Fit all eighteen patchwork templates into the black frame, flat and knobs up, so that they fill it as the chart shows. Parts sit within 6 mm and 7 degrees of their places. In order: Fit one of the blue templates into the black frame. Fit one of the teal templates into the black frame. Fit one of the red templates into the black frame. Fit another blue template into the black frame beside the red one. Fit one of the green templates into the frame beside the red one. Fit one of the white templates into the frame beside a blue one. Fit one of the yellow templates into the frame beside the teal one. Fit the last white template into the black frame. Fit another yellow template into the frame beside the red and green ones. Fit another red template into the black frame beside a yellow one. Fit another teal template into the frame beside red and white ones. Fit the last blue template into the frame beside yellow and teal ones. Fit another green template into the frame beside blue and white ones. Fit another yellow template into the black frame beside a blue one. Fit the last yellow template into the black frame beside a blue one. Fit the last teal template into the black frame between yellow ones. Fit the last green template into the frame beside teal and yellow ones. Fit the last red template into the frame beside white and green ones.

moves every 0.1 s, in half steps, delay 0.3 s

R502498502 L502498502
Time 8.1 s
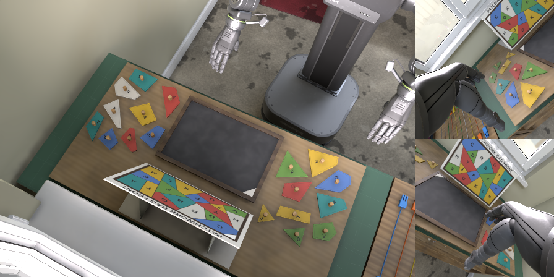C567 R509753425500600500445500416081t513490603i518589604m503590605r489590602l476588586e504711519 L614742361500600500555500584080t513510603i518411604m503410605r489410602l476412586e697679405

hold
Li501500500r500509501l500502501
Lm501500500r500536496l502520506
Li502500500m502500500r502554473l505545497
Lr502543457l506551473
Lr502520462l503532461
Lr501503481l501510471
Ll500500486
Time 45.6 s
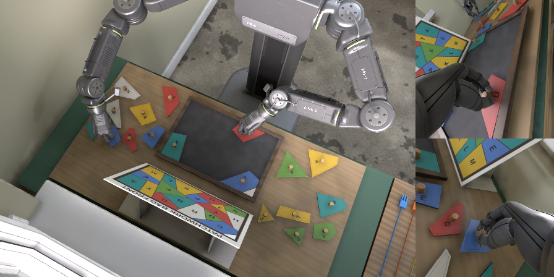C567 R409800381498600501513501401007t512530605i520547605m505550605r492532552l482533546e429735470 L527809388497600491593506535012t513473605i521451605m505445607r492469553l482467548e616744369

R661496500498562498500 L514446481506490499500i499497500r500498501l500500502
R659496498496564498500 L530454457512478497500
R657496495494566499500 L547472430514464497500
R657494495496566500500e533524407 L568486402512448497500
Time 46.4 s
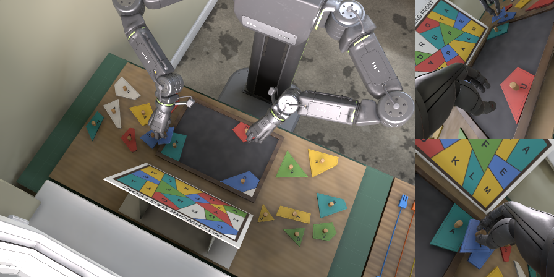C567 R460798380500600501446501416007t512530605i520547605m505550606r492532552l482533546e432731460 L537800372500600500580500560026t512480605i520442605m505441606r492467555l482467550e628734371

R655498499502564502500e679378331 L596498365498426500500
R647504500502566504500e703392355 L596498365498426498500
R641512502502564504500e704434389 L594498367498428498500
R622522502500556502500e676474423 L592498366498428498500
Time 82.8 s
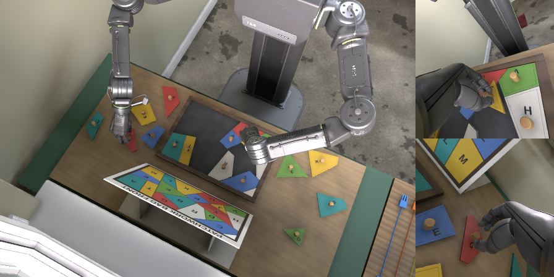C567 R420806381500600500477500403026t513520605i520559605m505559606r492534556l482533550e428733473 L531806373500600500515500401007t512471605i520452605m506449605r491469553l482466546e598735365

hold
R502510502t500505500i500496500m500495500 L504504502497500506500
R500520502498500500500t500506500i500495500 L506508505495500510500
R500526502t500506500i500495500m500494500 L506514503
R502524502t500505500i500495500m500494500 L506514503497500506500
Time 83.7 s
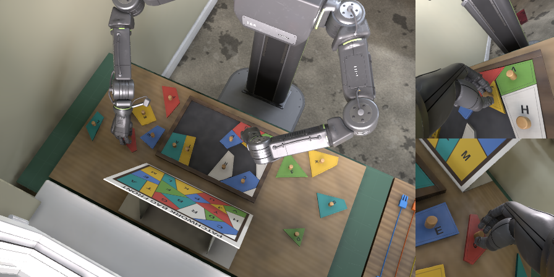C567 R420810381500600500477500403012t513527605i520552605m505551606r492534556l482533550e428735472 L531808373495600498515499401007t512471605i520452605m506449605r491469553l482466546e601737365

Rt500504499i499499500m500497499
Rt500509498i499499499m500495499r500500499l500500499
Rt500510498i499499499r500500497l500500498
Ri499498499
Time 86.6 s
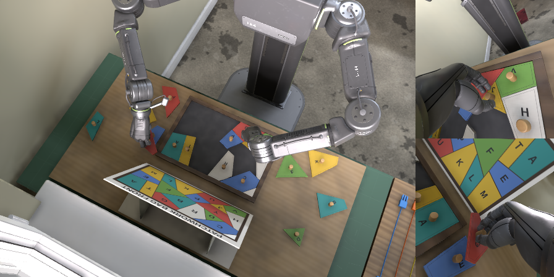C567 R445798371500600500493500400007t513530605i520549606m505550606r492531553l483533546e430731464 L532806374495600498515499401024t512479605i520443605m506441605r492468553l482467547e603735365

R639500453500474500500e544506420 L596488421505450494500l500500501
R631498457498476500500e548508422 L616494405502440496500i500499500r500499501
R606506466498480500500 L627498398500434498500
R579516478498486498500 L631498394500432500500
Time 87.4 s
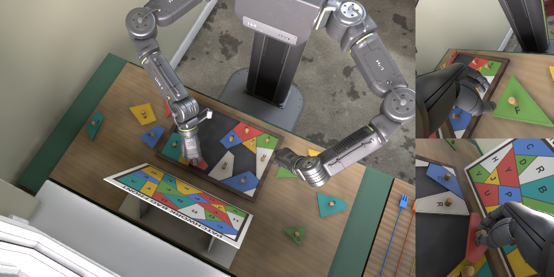C567 R483801357500600500518500402007t513530605i520549606m505550606r492531553l483533546e442734442 L563800347499600501566501425026t512480605i520441605m506441605r492467555l482467550e630731372

R500520502 L620512401498436498500
L609522412498444498500
L583528432498456500500
L557528453498470500500
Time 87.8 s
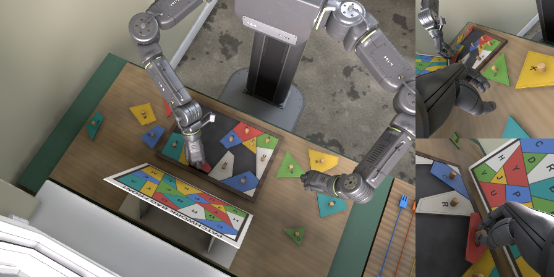C567 R484806357501600500518500402007t513530605i520549606m505550606r492531553l483533546e443737442 L584801329500600501590501456026t512480605i520441605m506441605r492467555l482467550e638731376

L531520475498482498500
L511510491498492498500
hold
hold
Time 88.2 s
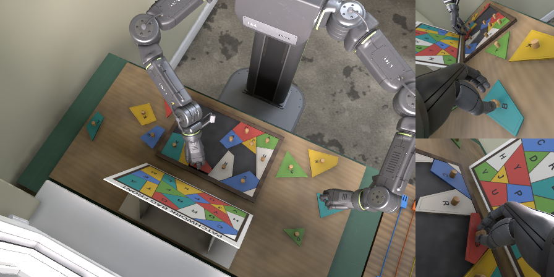C567 R484806357500600500518500402007t513530605i520549606m505550606r492531553l483533546e443738442 L596805320499600501597501475026t512480605i520441605m506441605r492467555l482467550e638734377

hold
L500498502
hold
R498500504
R496500504
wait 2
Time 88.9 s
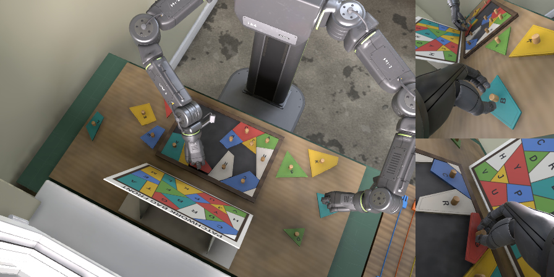C567 R484806357500600500518500402007t513530605i520549606m505550606r492531553l483533546e443738442 L596806319500600500597500476026t512480605i520441605m506441605r492467555l482467550e638735377

hold
R502502504495500506500 L498508504t500496500i500503500m500503500
R501504506493500511500 L495518506t500494500i500505500m500505500
R501506506493500511500 L497524506t500494500i500505500m500505500
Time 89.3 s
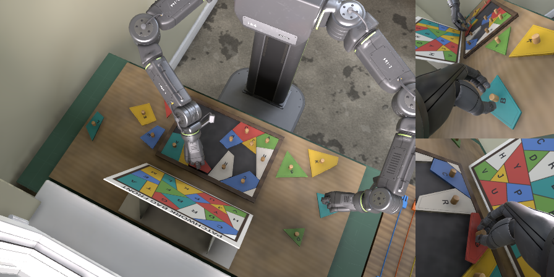C567 R484806357501600500518500402007t513530605i520549606m505550606r492531553l483533546e443738442 L596806319500600500597500476026t512480605i520441605m506441605r492467555l482467550e638735377

R502508504 L498522504t500494500i500505500m500506500
R500510502 L498516502t500494500i500505500m500506500
R500510502 L498508502t500494500i500505500m500506500
R496508500 Lt500499500i500505500
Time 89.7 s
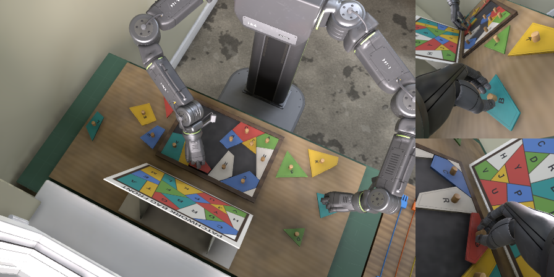C567 R484807357495600497518498402007t513530605i520549606m505550606r492531553l483533546e443739442 L596809319500600500597500476016t512474605i520446605m506446605r492467555l482467550e637736376

R496504496 Li500506500m500500499
Lt500494499i500501500m499503499
Lt501488497i499502499m499504498r500499499l501500499
Lr500500498l501500498
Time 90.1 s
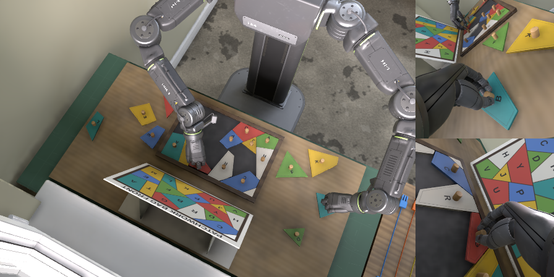C567 R483809357495600497518498402007t513530605i520549606m505550606r492531553l483533546e444740442 L596811319500600500597500476009t512472606i520451606m506450606r492467555l482467550e636737376

Lt501490497m500505498r500500497
Lt501491497i499503498l500500498
Li499504498r500500498l500500498
hold
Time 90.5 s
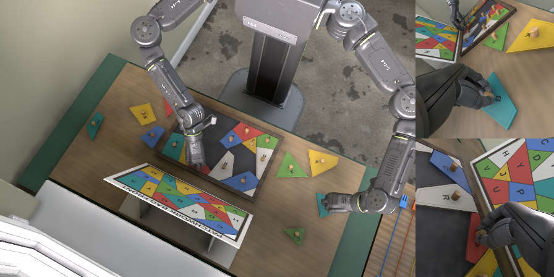C567 R483809356495600497518498402007t513530605i520549606m505550606r492531553l483533546e444740441 L596811319500600500597500476007t512470605i520451606m505450606r492466553l482467548e636737376

Lr500499498l500499498
L498498504
hold
L498496504
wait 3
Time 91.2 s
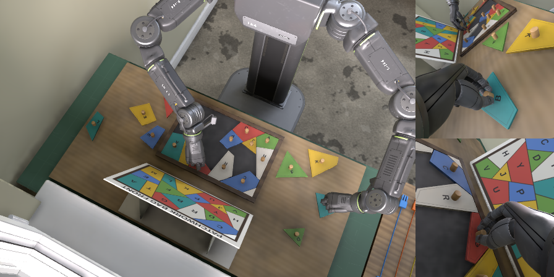C567 R483809356495600497518498402007t513530605i520549606m505550606r492531553l483533546e444740441 L596811319500600500597500476007t512470605i520451605m505450606r492466550l482466545e636737376

Lm500504499r500501501
hold
hold
Lr500501501
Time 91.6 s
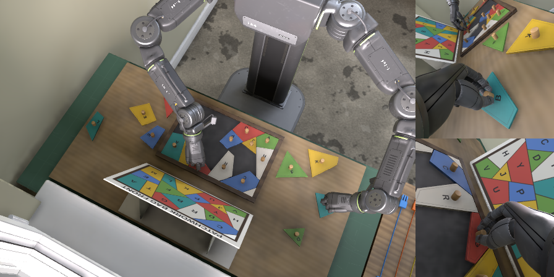C567 R483809356495600497518498402007t513530605i520549606m505550606r492531553l483533546e444740441 L595811320500600500597500476007t512470605i520451605m505450606r492466550l482466545e637737376

hold
Lm500503499
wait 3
Rt500504499i500498499m500498499 L498484504
R500500502t500501500i500499500m500499500 L495470506e504482498
Rt500499500i500501500m500501500 L483452510500498500500
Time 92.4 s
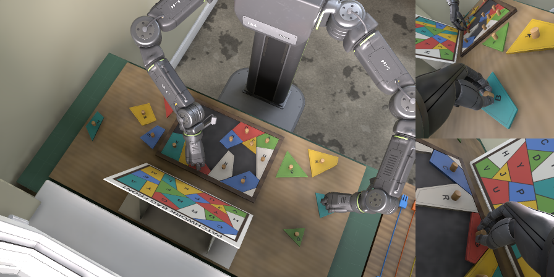C567 R483809356495600497518498402007t513530605i520549606m505550606r492531553l483533546e444740441 L595811320500600500597500476007t512470605i520451605m505450606r492467552l482466545e637737376

R500500504t500498500i500502500m500502500 L466442519500496500500
Rt500498500i500503500m500503500 L435442532500490500500
R498498504t500497500i500503500m500503500 L403452545500484502500
R498484502t500493500i500508500m500507499r500501501l500500501 L378468556500480502500e504478500
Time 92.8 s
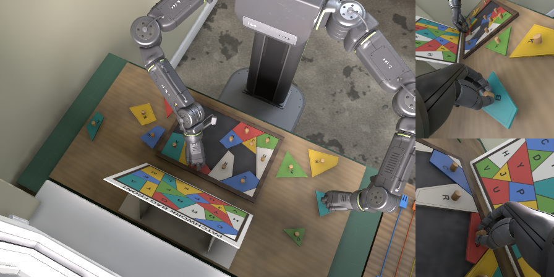C567 R483809356495600497518498402010t513528605i520549606m505551607r492531553l483533546e444740441 L594806320500600500597500477007t512470605i520451605m505450606r492467552l482466545e638734377

R498468504t500493500r500502502e496474498 L361482563500478502500
R491452507500496498500t500495499l500500501e489466505 L353490568500478502500
R481446514505492494500l500500501e480458518 L350494570502478502500
R455456528507482493500r500501501l500500501e471464533 L350496572502478502500
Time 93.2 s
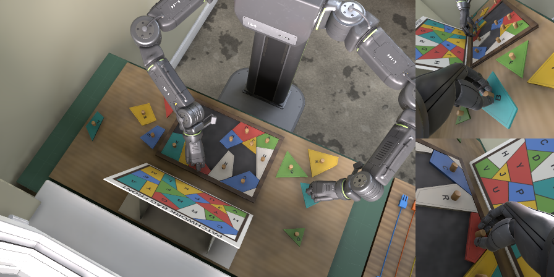C567 R483807356495600496518497402023t513522605i520557606m505558606r492532554l482533547e443739442 L575799328501600500599499487007t512470605i520451605m505450606r492467552l482466545e641729378

R429474545507472493500l500500501e461474552 L348496571500478502500
R403488563505462494500l500500501e453486572 L348496571500476502500
R384494573502454496500l500500502 L348498571500476502500e396466458
R374500580500450498500 L348498571500478502500e383482460
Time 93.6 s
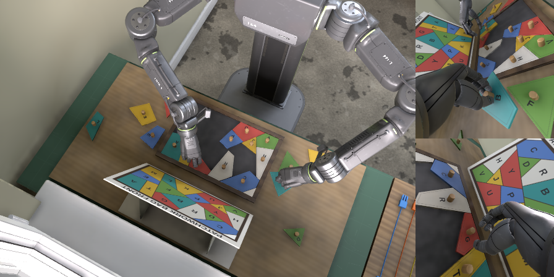C567 R477800360498600499527500404027t513520604i520559606m505559606r492533555l482533548e439733447 L551798340501600500600499500007t512470605i520451605m505450606r492467552l482466545e632725373

R371504582500448498500 L348498571500478502500e375492466
R378514578500450498500 L348498569500478502500e372502473
R390524572500456498500 L351500568500478502500e365508483
R416530556500466500500 L363506563498478502500
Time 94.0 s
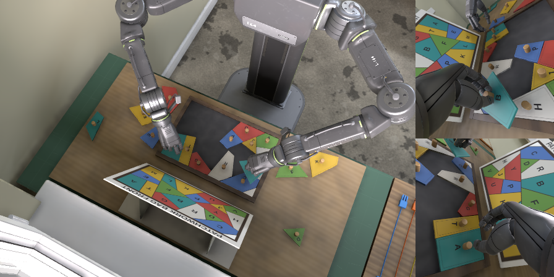C567 R458800373499600500551500414027t513520604i520559606m505559606r492533556l482533550e431733461 L526798351501600501599499514007t512470605i520451605m505450606r492467552l482466545e614720366

R444528539500476500500 L382514555498480502500
R470518523500486500500 L416522540
L447528525500492502500
L475532512
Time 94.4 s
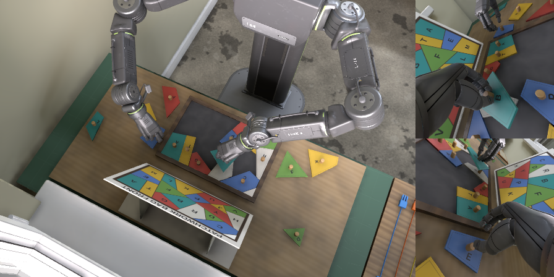C567 R442804383500600500569500427027t513520604i520559606m505559606r492533556l482533550e429739469 L503799362501600500597499525007t512470605i520451605m505450606r492467552l482466545e594723364

L489530505
L498520502500498502500
hold
hold
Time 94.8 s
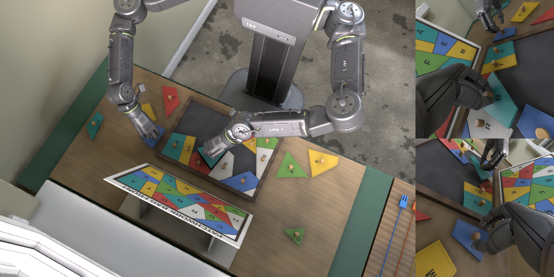C567 R440806384500600500571500429027t513520604i520559606m505559606r492533556l482533550e429740469 L496804365501600501596499529007t512470605i520451605m505450606r492467552l482466545e586728365

hold
hold
hold
R504498500 L504500500
L506500501
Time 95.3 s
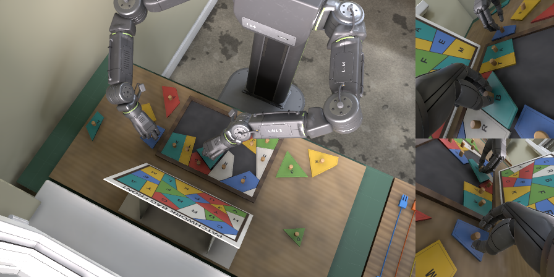C567 R440806384500600500571500429027t513520604i520559606m505559606r492533556l482533550e429740469 L496805365500600501596500529007t512470605i520451605m505450606r492467552l482466545e586729365

hold
R504498500
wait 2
L502498500
R502500500t500502501i500496500m500496500 L502500500498500500500
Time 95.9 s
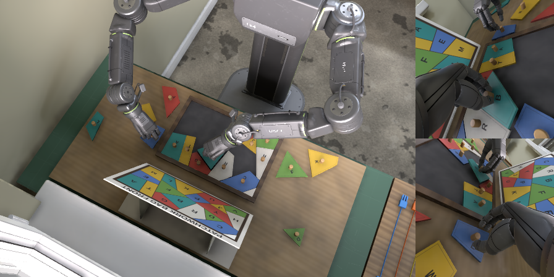C567 R441806384500600500571500429027t513520604i520559606m505559606r492533556l482533550e429740469 L496806365500600501596500529007t512470605i520451605m505450606r492467552l482466545e587729365

R502508500t500504501i500494500m500494500 L502504502488500501500
R504518500t500505500i500494500m500494500 L504510504480500500500
R504524502t500506500i500494500m500494500 L504510504482500502500
R504524502t500506500i500494500m500494500 L502510502
R502516502t500505500i500494500m500494500 L502510500
Rt500506499i500493499m500494499 L502512502498500500500
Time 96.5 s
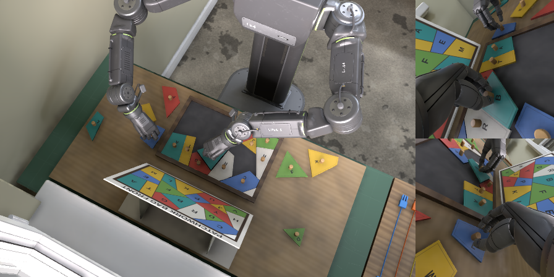C567 R441808384500600500570500429017t513524605i520553606m505553606r492533556l482533550e430741469 L496807365500600494596502529007t512470605i520451605m505450606r492467552l482466545e587731365

R502504502502500502500t500501499m500499499 L504508500
R502502502t500507498i499497499m500497498 L504506498500502500500
Rt501512496i498497498m500495497r500500498l501500498
R502500500500500500500
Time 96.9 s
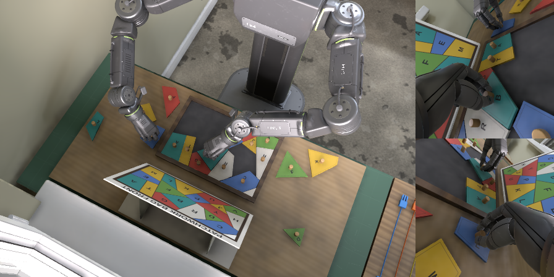C567 R441810384500600500571500429008t513527605i521547606m505548606r492533556l482533550e430742468 L496809364499600491596503529007t512470605i520451605m505450606r492467552l482466545e587733365

Rt501511497i499496498r500500497 L502498500
Rt501510497l501500498
Rr500500498
Rr500500498l500500498
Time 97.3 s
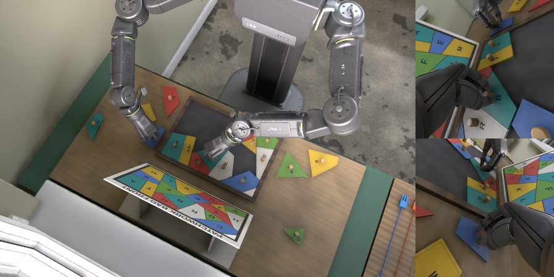C567 R441811384500600500571500429007t513529604i520547605m506549605r492533553l483533548e430742468 L497809364499600491596503528007t512470605i520451605m505450606r492467552l482466545e587733365

Rm500496499r500498500
R502498502r500499500
hold
Rr500499501
hold
Rm499497499
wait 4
R502486500 L502500500t500496499i500502500m500502500
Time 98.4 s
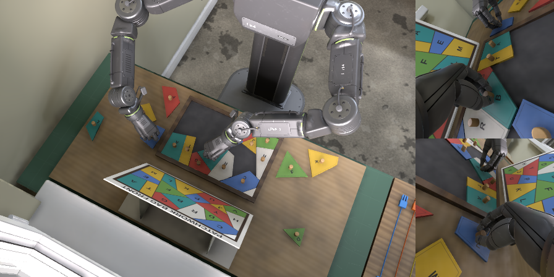C567 R441811384500600500571500429007t513529604i520547605m505549606r492531553l482533546e430742468 L497809364499600491596503528007t512470605i520451605m505450606r492467552l482466545e587733365

R504470500500502500500 L502502500t501500500i500501500m500501500
R512452503500512500500 Lt500501500i500499500m500499500
R525444507500528500500 Lt500502500i500498500m500498500
R545446512500552500500 Lt500502500i500497500m500497500
R565452516500572500500e486446537 L502498502t500503500i500497500m500497500
R578466520500584500500e489452533 L502490502t500508500i500492500m500493499r500500501l500500501
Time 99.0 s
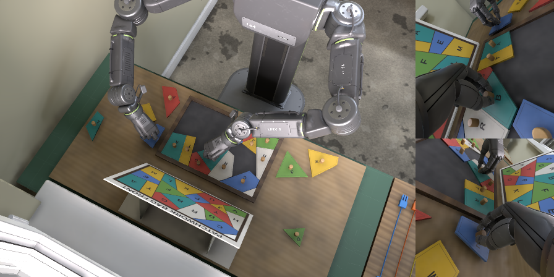C567 R442806384500600500568500427007t513529604i520547605m505549606r492531553l482533546e429739471 L497809364499600491596503528009t513472605i520450606m505449607r492467552l482466545e587733365

R584480520498590498500e494476518 L504478502r500499503l500501502
R587492519498592498500 L506468501t500505499i500496500
R589504517496600498500 L511454493502498500500l501501502
R591512515494606499500 L520448482508494501500l500500501
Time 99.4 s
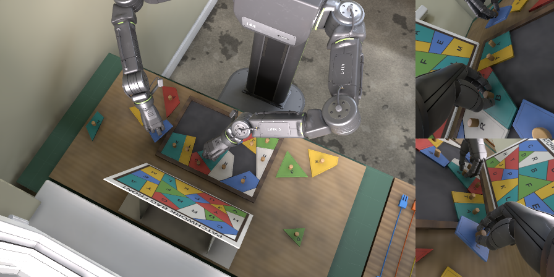C567 R451799387499600502534502406007t513529604i520547605m505549606r492531553l482533546e427732477 L497809364499600491596503528020t513477605i520444606m505443606r492467552l482466546e587733365

R579520514494596499500 L542458458514488499500r500500501l500500501e536456498
R563524510494578501500 L567472432516480500500l500500502e559466498
R540528506496550500500 L591488409512472501500e572478501
R524528504500526500500 L605494394508468501500e582488502
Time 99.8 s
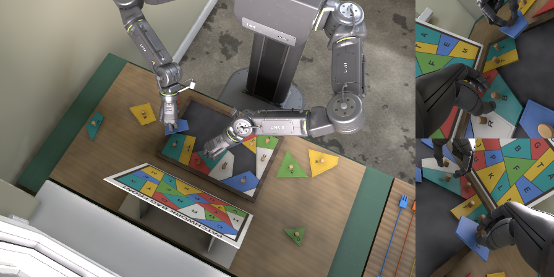C567 R466801390500600502478502402007t513529604i520547605m505549606r492531553l482533546e429738471 L498802362499600493595503530026t512480604i520441606m505441606r492467555l482467548e591727364

R510520503 L616498387504466500500e582496506
L618496385502464500500e577494510
R502504502500502502500 L620500385500464500500e567498511
L620500385498462500500
